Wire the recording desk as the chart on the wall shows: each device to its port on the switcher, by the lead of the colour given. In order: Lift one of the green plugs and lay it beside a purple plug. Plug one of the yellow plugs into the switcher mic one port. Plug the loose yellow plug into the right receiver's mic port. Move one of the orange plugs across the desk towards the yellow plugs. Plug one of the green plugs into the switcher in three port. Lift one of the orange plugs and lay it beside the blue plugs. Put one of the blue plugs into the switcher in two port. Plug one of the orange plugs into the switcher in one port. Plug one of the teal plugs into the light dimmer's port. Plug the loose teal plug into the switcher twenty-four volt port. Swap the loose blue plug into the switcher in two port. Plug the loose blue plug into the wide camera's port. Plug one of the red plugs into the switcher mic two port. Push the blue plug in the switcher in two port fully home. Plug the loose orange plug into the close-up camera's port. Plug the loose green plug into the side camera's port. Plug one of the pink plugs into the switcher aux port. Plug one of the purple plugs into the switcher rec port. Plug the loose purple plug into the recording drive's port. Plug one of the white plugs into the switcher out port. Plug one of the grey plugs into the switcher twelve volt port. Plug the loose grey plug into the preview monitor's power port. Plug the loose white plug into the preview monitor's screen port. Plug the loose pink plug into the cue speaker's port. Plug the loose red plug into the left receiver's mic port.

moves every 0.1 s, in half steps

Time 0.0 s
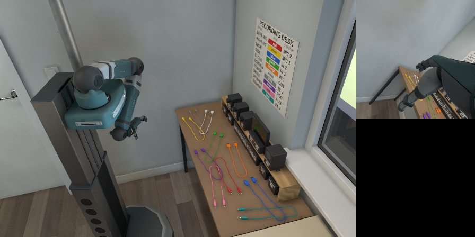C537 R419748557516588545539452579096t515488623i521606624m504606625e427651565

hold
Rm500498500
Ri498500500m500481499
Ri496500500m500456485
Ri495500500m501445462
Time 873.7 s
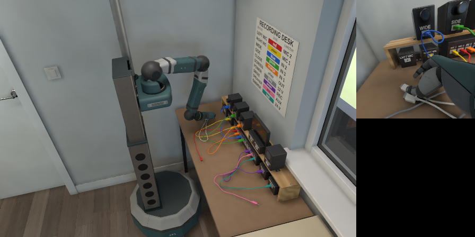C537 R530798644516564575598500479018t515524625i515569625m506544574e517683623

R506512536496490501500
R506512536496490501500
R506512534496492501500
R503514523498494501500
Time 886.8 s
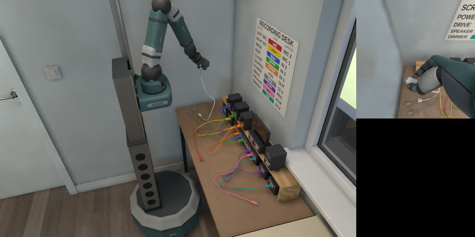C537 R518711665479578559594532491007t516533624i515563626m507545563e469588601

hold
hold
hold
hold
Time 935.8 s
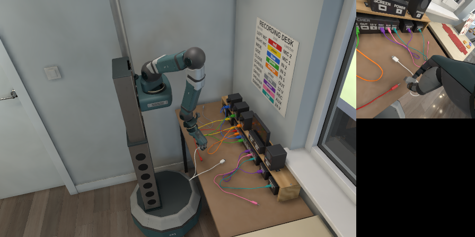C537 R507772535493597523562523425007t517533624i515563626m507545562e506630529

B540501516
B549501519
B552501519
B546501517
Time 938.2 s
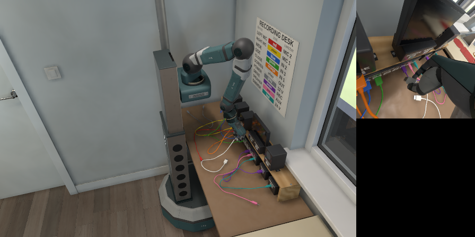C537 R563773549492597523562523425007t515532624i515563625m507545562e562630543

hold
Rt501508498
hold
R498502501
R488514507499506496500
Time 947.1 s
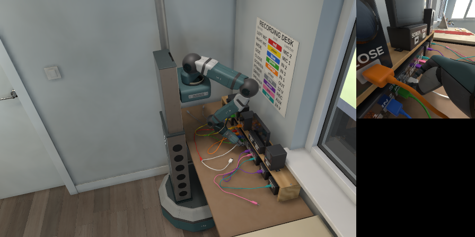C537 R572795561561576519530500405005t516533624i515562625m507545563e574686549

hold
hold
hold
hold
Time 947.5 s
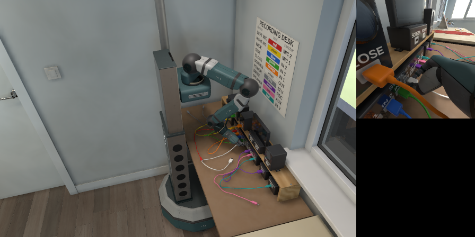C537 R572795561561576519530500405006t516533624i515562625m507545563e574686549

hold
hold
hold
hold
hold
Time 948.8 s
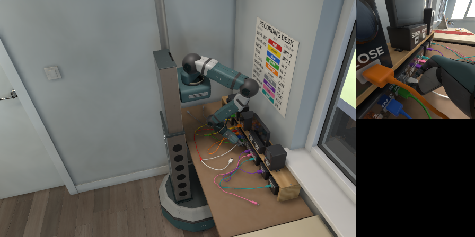C537 R572795561561576519530500405006t516533624i515563625m507545563e574686549

hold
hold
hold
hold
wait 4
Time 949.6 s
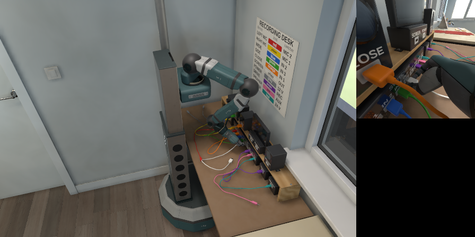C537 R572795561561576519530500405006t516533624i515563625m507545563e574686549

hold
hold
hold
hold
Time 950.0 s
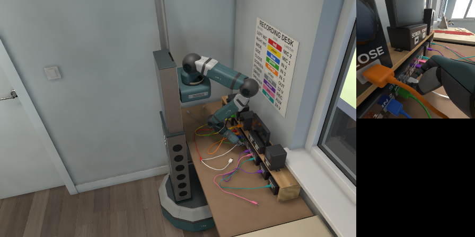C537 R572795561561576519530500405006t516533624i515563625m507545563e574686549

hold
hold
hold
hold
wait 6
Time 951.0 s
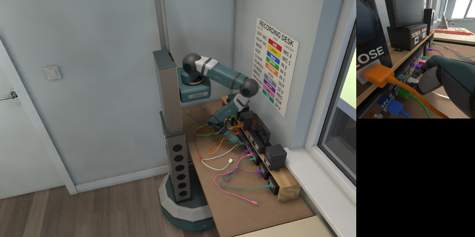C537 R572795561561576519530500405006t516533624i515562625m507545563e574686549

hold
hold
hold
hold
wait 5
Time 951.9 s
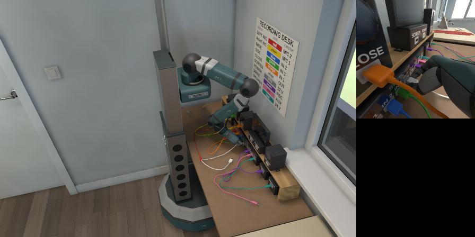C537 R572795561561576519530500405006t516533624i515562625m507545563e574686549

hold
hold
hold
hold
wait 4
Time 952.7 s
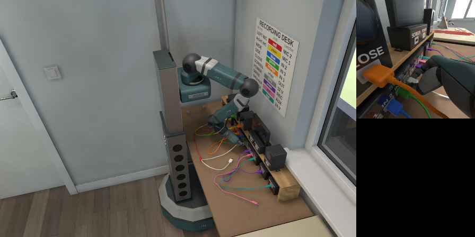C537 R572795561561576519530500405006t516533624i515562625m507545563e574686549

hold
hold
hold
hold
hold
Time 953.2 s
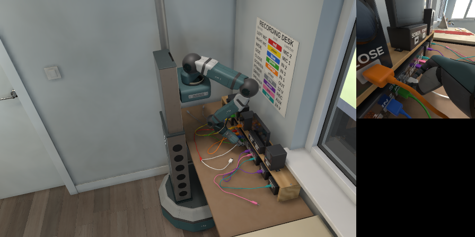C537 R572795561561576519530500405006t516533624i515562625m507545563e574686549

Rt506518494i503484495
hold
hold
R502500499t501516495i501485496
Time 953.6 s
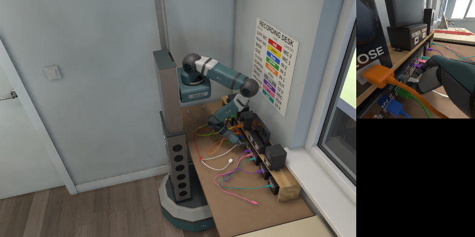C537 R572795561562576519530500405005t520534624i516563625m507545563e574686549

Rt500517494i502483494
hold
hold
R502500499508508494500
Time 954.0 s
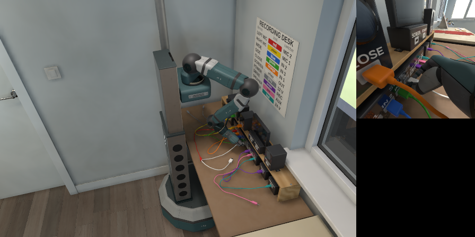C537 R572795561562576519530500404005t519534624i515563625m507545563e574686549

R504500499517516488500t502524490i505476490
R508502502524518485500t502526489i505474489
R512502503524518485500t503526489i502472488
R516502504522516485500i498471487
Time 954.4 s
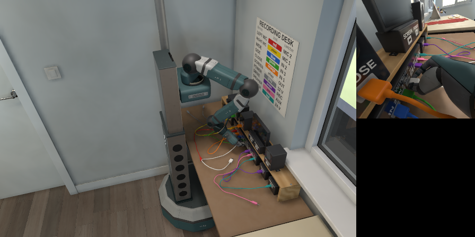C537 R573794561572566522517514402004t512535623i515563625m507545563e574688550

R516502504522514487500t509525489i504473488
R514504503514510491500t506525490i505472488
R512504501505502497500
R508504500490492506500
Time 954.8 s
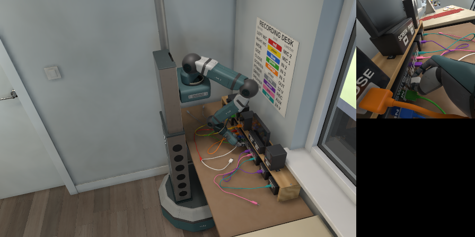C537 R574794561576561523513520403002t509538622i517565626m507545563e574688551

R502504499481484512500
R497502497476482515500
R495502497476482515500
R497500497476482513500
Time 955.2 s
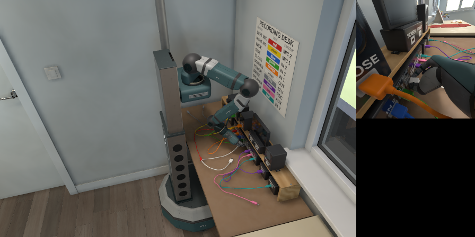C537 R573795561566572521524505403004t512536623i518564626m507545563e574687549

R500498500481482512500t505522491i502474490
R500500500488488507500t504525489i502472488
hold
Rt504523490
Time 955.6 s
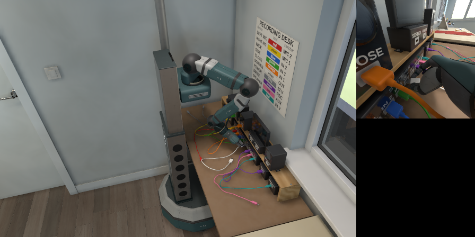C537 R573795560562576519530499405003t508537623i516564626m507545563e574686549

R501500502
Rt510518494i504477492m500500499
Rt507511497i503485495
Rt505510497i502486496
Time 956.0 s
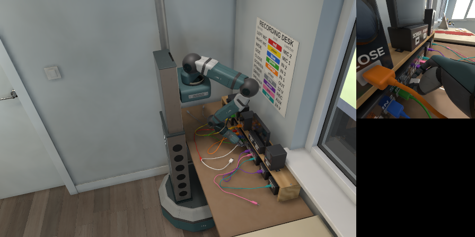C537 R573795561562576519531499405005t512534624i517563626m507545562e574686549

Rt504513496i501485495
Rt502512496i501486496
R498500500i501487496
R491500496500504500500t501510497i501488496
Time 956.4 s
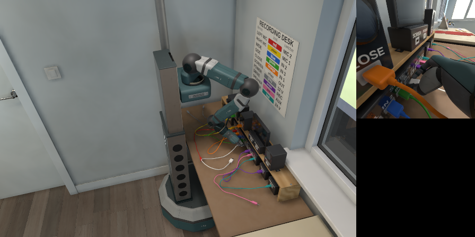C537 R572795560562576519530499405006t511534624i516563626m507545562e574686549

R481498492500508498500t501509498i501489497
R475498486501514494500t500509498m499500501
R473498483503518488500i501490497
R474500481504520484500t501509497i501491497
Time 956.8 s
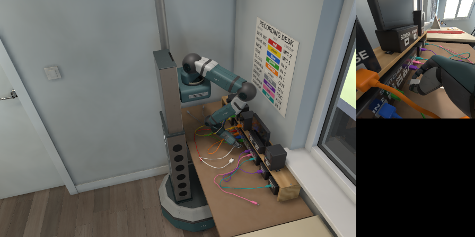C537 R567794557568572513520499402006t509533624i516562625m506545563e570690545

R476500480503522480500
R476500478503522480500t503508498
R478500478502520482500
R485500486503514488500i501492498
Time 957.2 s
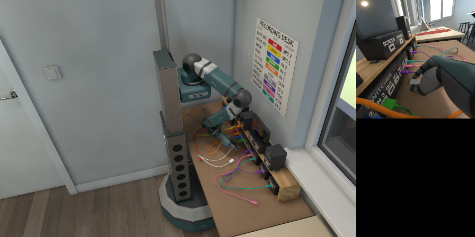C537 R563794553578562504505500400007t509532624i516562625m506545563e564697541

hold
hold
hold
hold
R500504500
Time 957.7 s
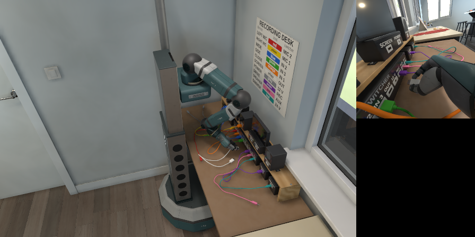C537 R563794552579562503504500400006t509533624i516563625m506545563e563698540

R500518500e500518500
R500532500e500534500
R500536500e500540500
R500528500e500530500
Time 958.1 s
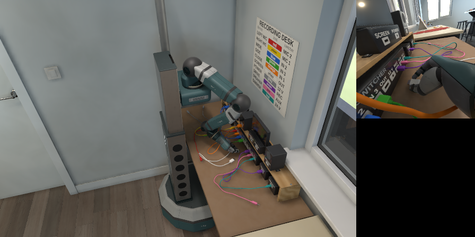C537 R563800552579562503504500400006t509533624i516563625m506545563e563704540

R500514500
hold
hold
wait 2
R500502500
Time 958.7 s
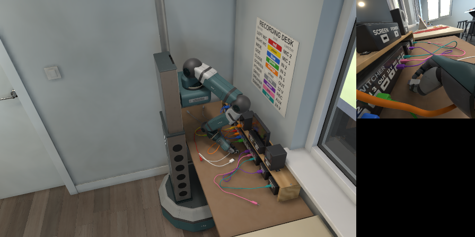C537 R563801552579562503504500400006t509533624i516563625m506545563e563705540

R500508500t503506499i501494499
R500512500t504505499i501495499m500500501
R500508500t504504500i501496499m500499503
R500504500t502503499
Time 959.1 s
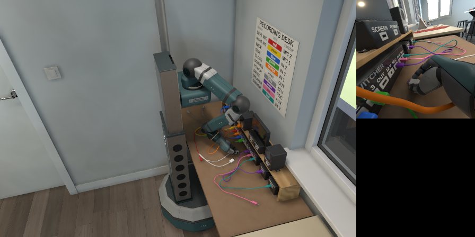C537 R563803552579562503504500400007t512533624i516564626m506545564e562706541

Rm500499503
Rm500500502
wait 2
Rt500504499
Rt500502500i500498500
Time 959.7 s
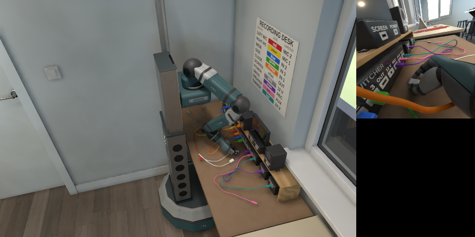C537 R563803552579562503504500400007t513532624i516563626m506544567e562707541

Rt500499500i500501500
Rt500497500i500502500
Rt500495500i500504500
Rt500493500i500505500m500500502
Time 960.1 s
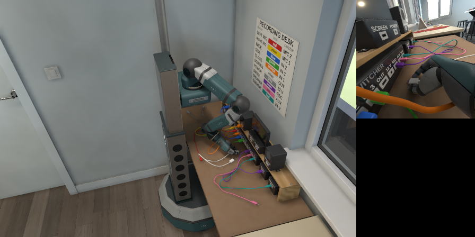C537 R563803552579562503504500400010t514530624i516566626m506544567e562707541

Rt501493500i499503499
Rt501494500m500500502
Rt501498501i499500500m500500502
R496500499t501500500m500500502
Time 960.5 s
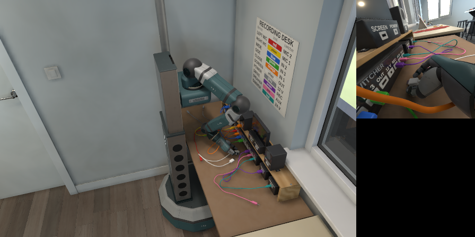C537 R563803552579562503504500400019t515523624i516569625m506544569e562707541

R490502500500502500500t501502500m500500502
R485502501500504500500m500500502
R485502501500504500500m500500502
R490502500m500500502
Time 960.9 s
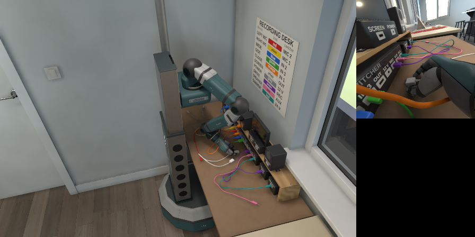C537 R561803552579562501502500400017t515525624i515569626m506544572e561708540

R494502499500502500500m500500502
R498502500t499500500m500500502
hold
hold
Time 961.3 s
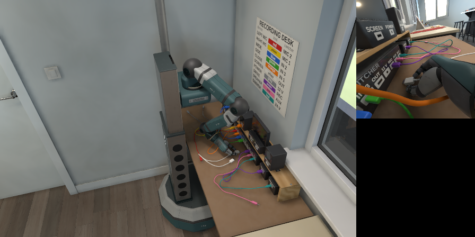C537 R560804552579562501501500400017t516525624i516569626m506544574e560709539

hold
R508502500500498500500
R515502497500496500500t498500500i499499499
R513502497
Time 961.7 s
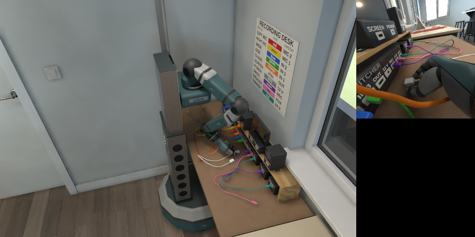C537 R561804552579562502502500400016t516525624i515569625m506544574e561708540

hold
hold
Rt499502500i500499500
Rt500506499i501495499m500500498
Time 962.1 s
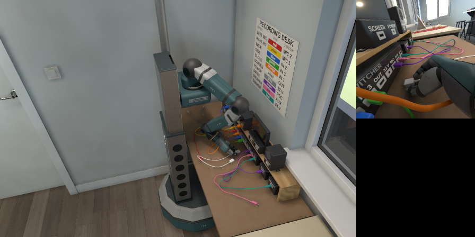C537 R562804552579562502503500400016t516525624i515568625m506544574e561707540

Rt500509498i501492498m500500497
Ri501494499m500500497
Rt498495501i499505502m500500502
Rt498493501i499507502m500500502
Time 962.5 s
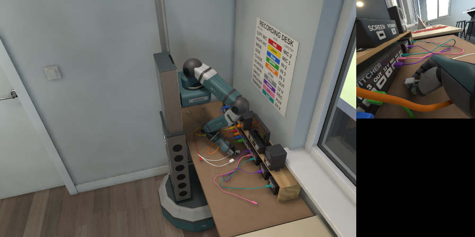C537 R562804552579562502503500400009t516530623i516564624m506544572e561708540

Rt498492501i499507501m500500502
Rt498494501m500500501
Rt498495501i499504501
hold
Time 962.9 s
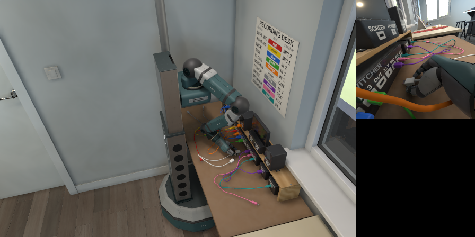C537 R562804552579562502503500400018t516524624i515570625m506544574e561707540

hold
Rt498494500i499507500
hold
Rt497494500i499507500
